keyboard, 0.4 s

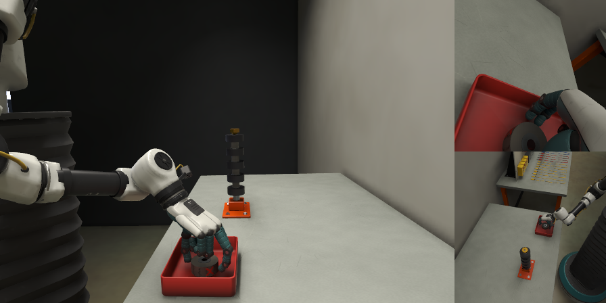R -57 319 597, 0 100 1, 93 0 -38, 69, tips 15 5 124, 24 89 125, 6 89 125, -10 40 66, -22 39 59. Base. Camera 344, 0 14 99, 100 3 0

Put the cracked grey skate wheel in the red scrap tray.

> r25 s1 x1
